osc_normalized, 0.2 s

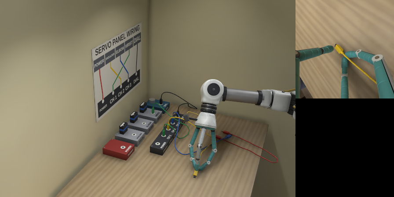R 430 -346 777, 6 54 -84, -10 -83 -55, 21, tips 0 -36 199, 6 3 200, -7 4 200. Base. Camera 394 702 1587, 19 -87 -46, -98 -22 1

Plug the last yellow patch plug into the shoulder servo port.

[-0.001, 0.001, -0.015, -0.231, 0.030, -0.017, 0.76, 0.000, 0.000, 0.000, 0.000, 0.000, 0.000, 0.000, 0.000, 0.000, 0.000, 0.000, 0.000]
